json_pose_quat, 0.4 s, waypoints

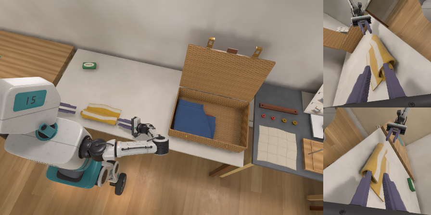R 343 -197 67, 17 93 -33, 67 14 73, 27. L 358 160 75, 12 -94 -32, -68 16 -72, 31. Base. Camera -125 -568 1412, 43 7 -90, 21 -98 3
{"right": {"position": [0.343, -0.197, 0.067], "rotation": [0.143, -0.341, -0.740, -0.562], "gripper": 0.027}, "left": {"position": [0.358, 0.160, 0.075], "rotation": [0.168, 0.330, -0.744, 0.556], "gripper": 0.031}, "base": [0.000, 0.000, 0.000]}

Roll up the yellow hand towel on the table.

{"right": {"position": [0.344, -0.194, 0.075], "rotation": [0.111, -0.240, -0.793, -0.549]}, "left": {"position": [0.358, 0.162, 0.079], "rotation": [0.134, 0.228, -0.796, 0.544], "gripper": 0.028}}
